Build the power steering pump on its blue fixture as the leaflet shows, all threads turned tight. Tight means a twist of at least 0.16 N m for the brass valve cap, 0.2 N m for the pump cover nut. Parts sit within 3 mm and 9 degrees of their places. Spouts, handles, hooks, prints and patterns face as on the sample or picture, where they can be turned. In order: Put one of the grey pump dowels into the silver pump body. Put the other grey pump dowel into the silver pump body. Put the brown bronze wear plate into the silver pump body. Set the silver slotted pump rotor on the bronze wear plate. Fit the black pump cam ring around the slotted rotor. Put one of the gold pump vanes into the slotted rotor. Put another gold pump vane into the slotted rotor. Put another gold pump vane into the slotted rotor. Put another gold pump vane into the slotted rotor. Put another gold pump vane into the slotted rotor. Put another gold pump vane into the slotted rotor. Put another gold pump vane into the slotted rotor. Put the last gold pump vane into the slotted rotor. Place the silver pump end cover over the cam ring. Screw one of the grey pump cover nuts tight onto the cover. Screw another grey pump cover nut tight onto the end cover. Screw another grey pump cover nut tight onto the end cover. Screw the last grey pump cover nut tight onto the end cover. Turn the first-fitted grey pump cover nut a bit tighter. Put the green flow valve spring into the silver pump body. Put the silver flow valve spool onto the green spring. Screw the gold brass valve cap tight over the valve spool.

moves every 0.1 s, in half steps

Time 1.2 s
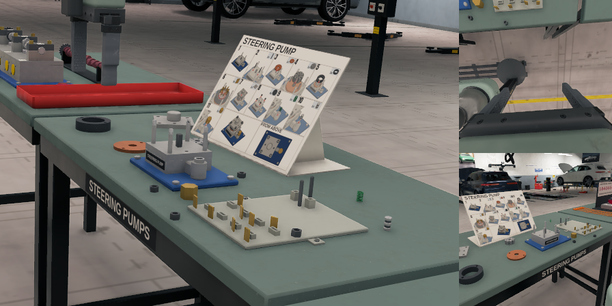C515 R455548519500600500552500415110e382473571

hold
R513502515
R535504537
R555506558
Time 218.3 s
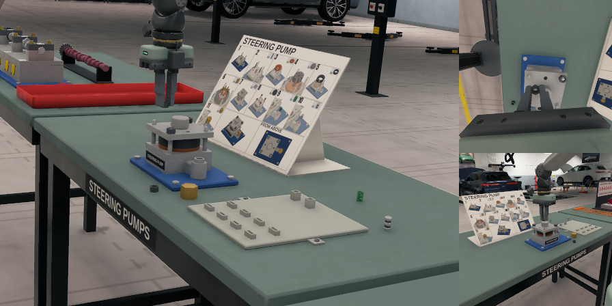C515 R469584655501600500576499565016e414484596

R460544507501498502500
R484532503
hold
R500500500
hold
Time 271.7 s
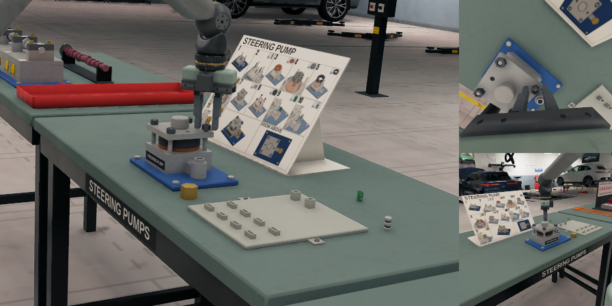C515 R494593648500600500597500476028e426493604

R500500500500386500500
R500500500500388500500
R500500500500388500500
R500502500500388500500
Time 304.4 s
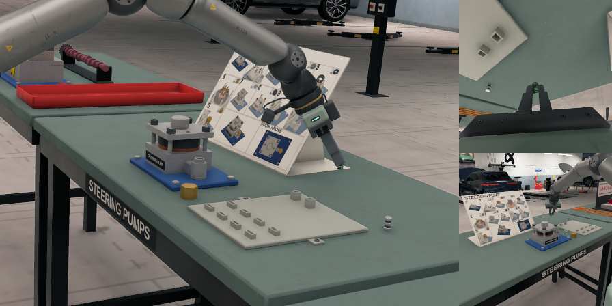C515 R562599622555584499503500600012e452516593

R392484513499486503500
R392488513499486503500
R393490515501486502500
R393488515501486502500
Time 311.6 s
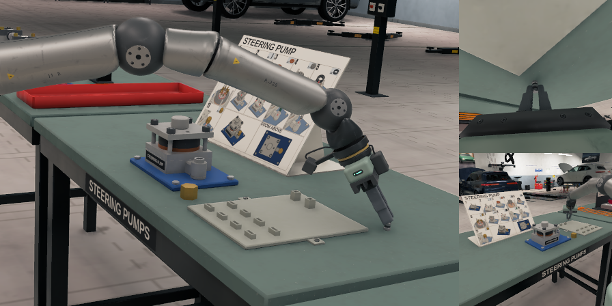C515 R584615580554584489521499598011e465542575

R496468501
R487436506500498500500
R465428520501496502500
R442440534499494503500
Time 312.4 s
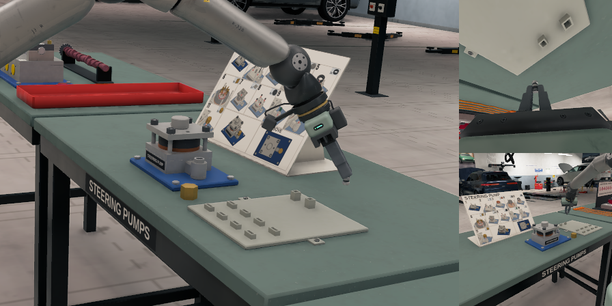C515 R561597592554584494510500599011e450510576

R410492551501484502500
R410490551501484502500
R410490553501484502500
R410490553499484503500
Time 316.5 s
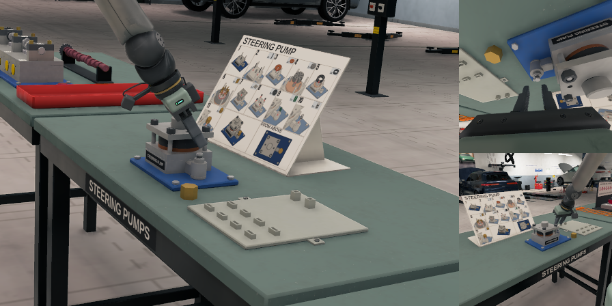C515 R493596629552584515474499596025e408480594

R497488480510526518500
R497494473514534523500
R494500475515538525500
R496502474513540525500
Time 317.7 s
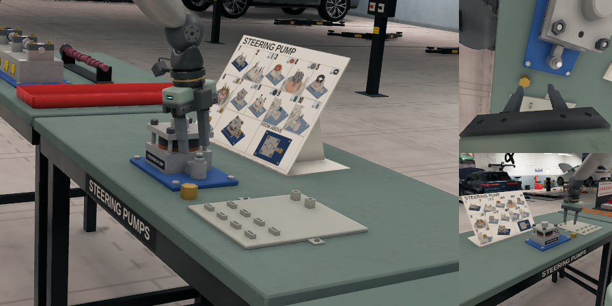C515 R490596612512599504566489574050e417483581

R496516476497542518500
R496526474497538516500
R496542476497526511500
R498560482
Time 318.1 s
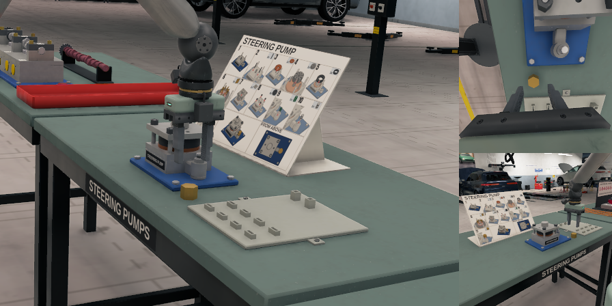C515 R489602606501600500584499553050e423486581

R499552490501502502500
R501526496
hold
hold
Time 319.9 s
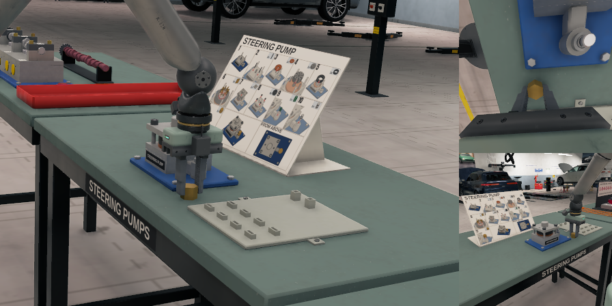C515 R489617605500600500586500552029e431492582

R500452506
R502432518500498500500
R505422534500492500500
R507434559498484501500
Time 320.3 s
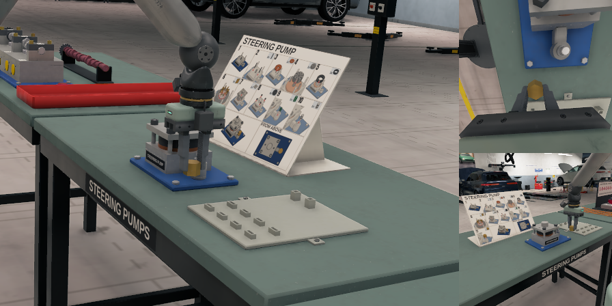C515 R490605608501600500585499553029e424487582

R511458577499478503500
R513478584501476502500
R511490578502478499500
R506506555500486500500
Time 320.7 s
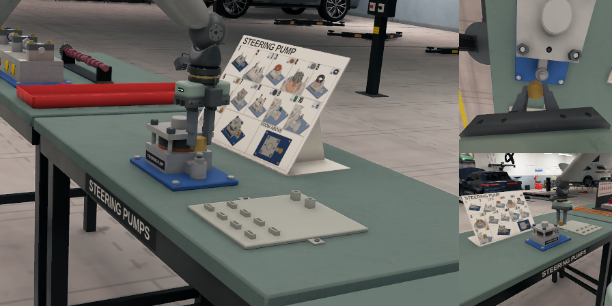C515 R492596625500600500575500566029e426489588

R504520526500494500500
R503526508
R501522502
R500514500
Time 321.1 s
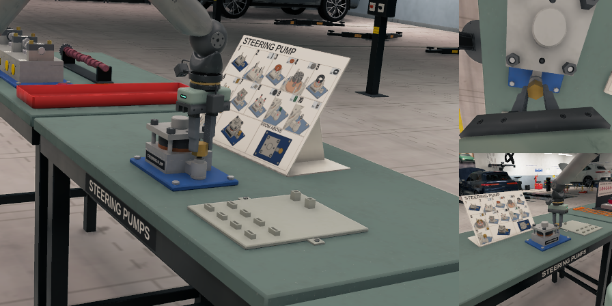C515 R492601630500600500572500570029e430491590

R500504500
hold
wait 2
R500502500
R501506502
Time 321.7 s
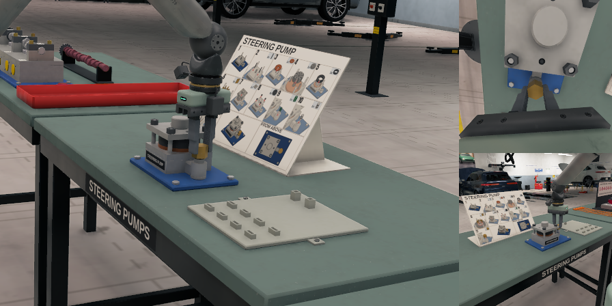C515 R493602630500600500572500570029e430492590

R501508502
R500506500
R500504500
R500500500
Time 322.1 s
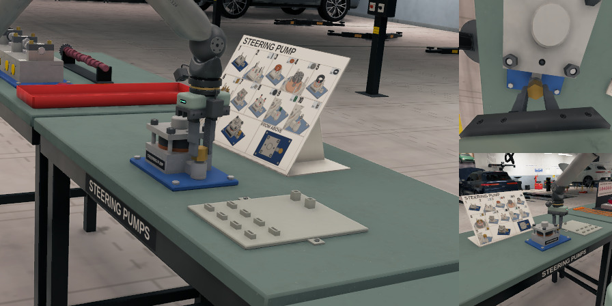C515 R493603630500600500572500570029e431492591

hold
hold
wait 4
R500502500500508500500
R500502500500546500500
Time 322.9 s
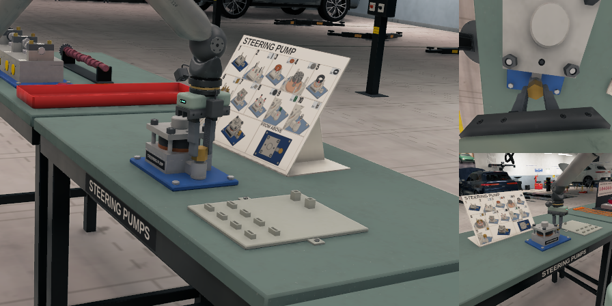C515 R493603630500600500573500568029e430492591

R500502500500586500500
R500502500500602500500
R501502502500606500500
R501502502500606500500
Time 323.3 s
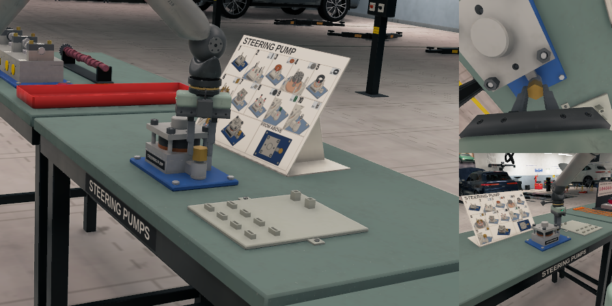C515 R492603630500600500600500502029e428491596

R503502501500606500500
R503502501500606500500
R503502501500608500500
R504502501500608500500
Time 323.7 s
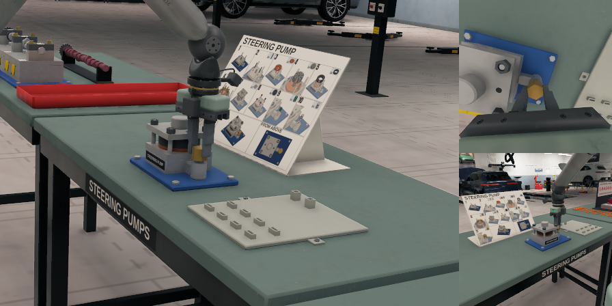C515 R492603630500600500576500436029e425491602

R504502501500606500500
R504502501500606500500
R504502501500608500500
R504502499500608500500
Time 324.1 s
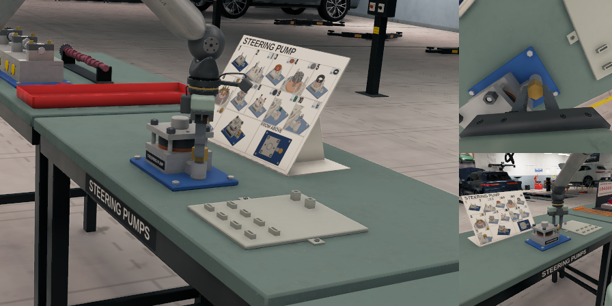C515 R492603631500600500494500400029e422492608

R506502498500606500500
R506502498500606500500
R505502496500608500500
R505502496500608500500
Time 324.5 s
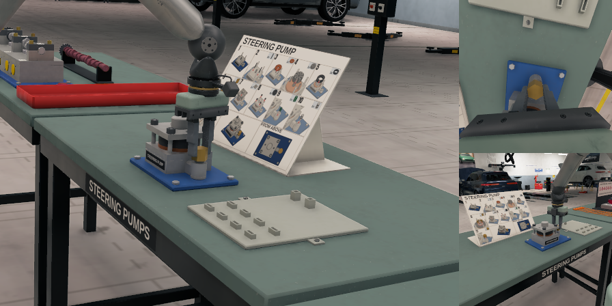C515 R492603631500600500423500436029e420493615

R503502497500606500500
R503502495500606500500
R503502495500608500500
R503502495500606500500
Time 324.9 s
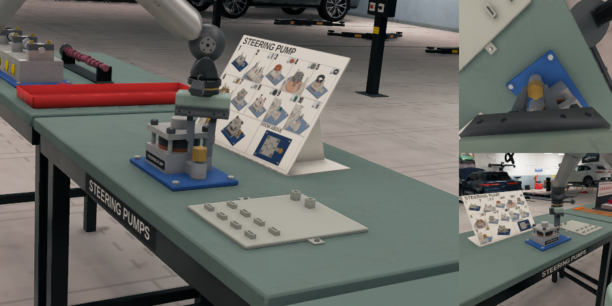C515 R492603631500600500401500514029e417495622

R501502496500598500500
R501502496500562500500e492512526
hold
R501502496500504500500
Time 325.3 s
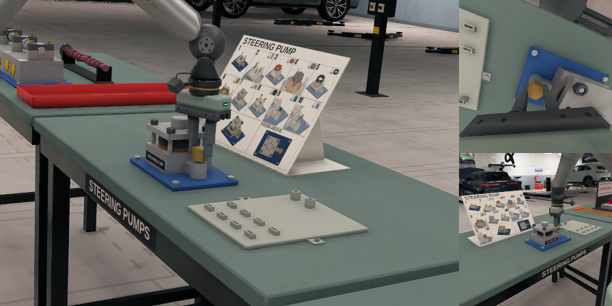C515 R492603631500600500418500557029e415498627

hold
hold
R500500500500500500500
hold
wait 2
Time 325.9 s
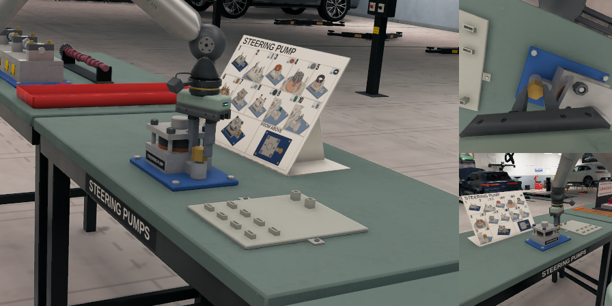C515 R492603631500600500419500558029e415498627

R500500500500500500514
hold
R500500500500496500500
R499502498500458500500
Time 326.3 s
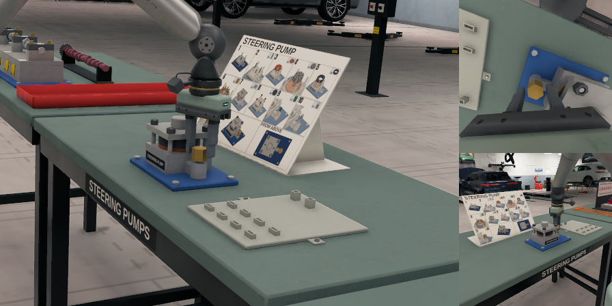C515 R493603631500600500418500557043e415498627

R501502496500414500500
R501500496500392500500
R500500500500388500500
R500500500500388500500
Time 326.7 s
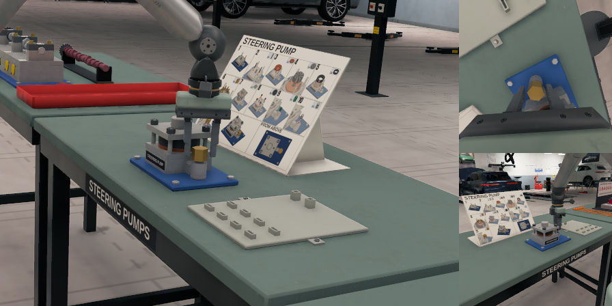C515 R493604631500600500403500475043e418495620

R500500500500388500500
R500500500500388500500
R500500500500386500500
R500500500500386500500
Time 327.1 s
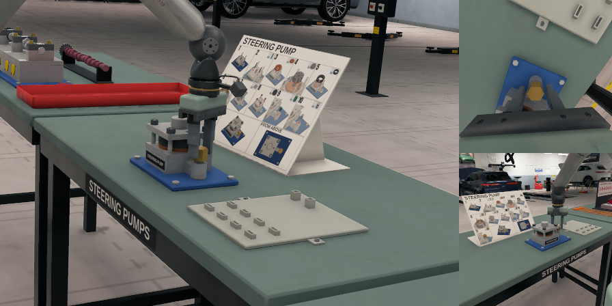C515 R493604630500600500458500409043e421493612

R500500500500388500500
R500500500500388500500
R500500500500388500500
R500500500500388500500
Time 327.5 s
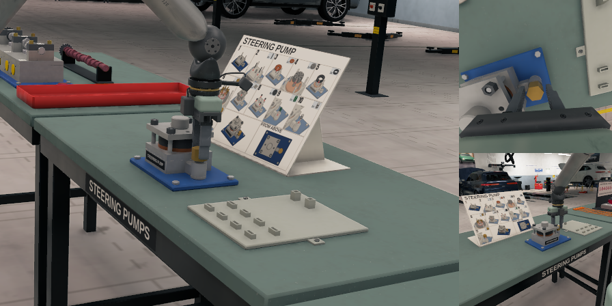C515 R492604631500600500542500409043e424491605

R500500500500388500500
R500500500500388500500
R500500500500388500500
R500500500500388500500
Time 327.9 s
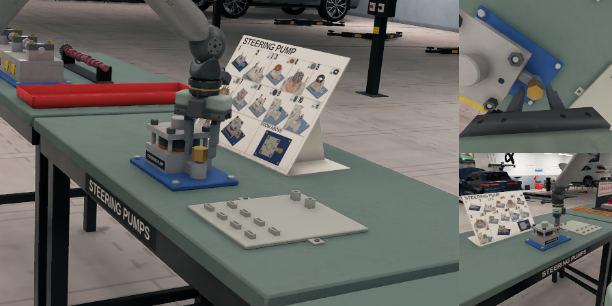C515 R493604631500600500596500474043e427491599

R500500500500388500500
R500500500500388500500
R499500498500388500500
R500500500499388498500
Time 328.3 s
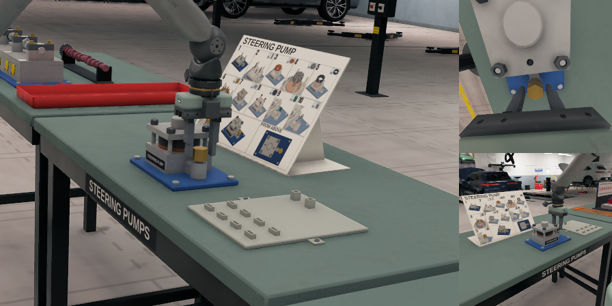C515 R493604630500600500582500557043e430492592

R500500500500388500500
R500500500500388500500
R500502500500390500500
R500500500500426500500
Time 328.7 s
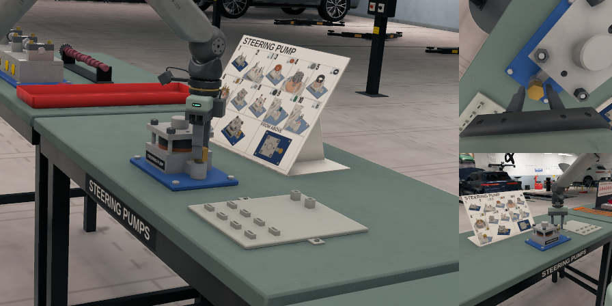C515 R492604630500600500521500598043e433494585

R500500500500474500460
R500500500500496500460
R500500500500500500460
hold
hold
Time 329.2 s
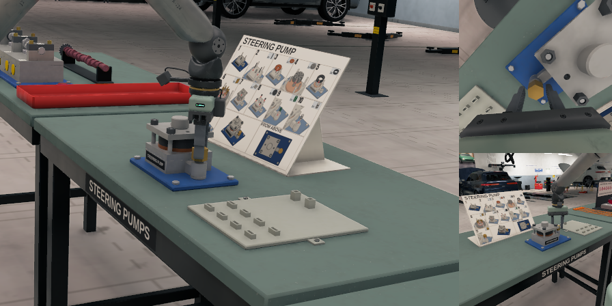C515 R493604630500600500508500600043e434494584

hold
R500500500500500500463
hold
R499500498500504500500
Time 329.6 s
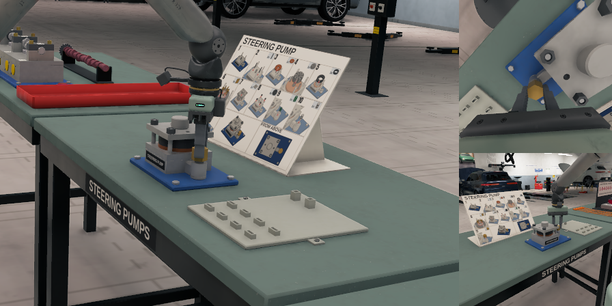C515 R493604631500600500508500600029e434494584

R499500498500540500500
R499500498500586500500
R499500498500608500500
R500500500500612500500
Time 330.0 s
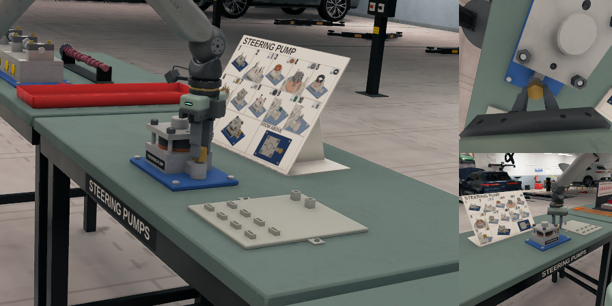C515 R492604631500600500559500581029e432493589

R500500500500612500500
R500500500502614499500
R500500500502614499500
R502500499502612499500
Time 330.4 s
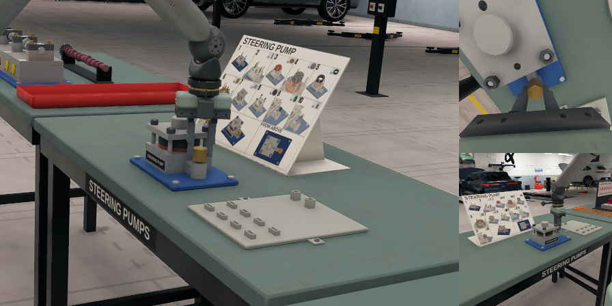C515 R492604630500600500600500507029e428491595

R502500499500612500500
R503500501500612500500e485500537
R503500501502612499500
R503500501502612499500
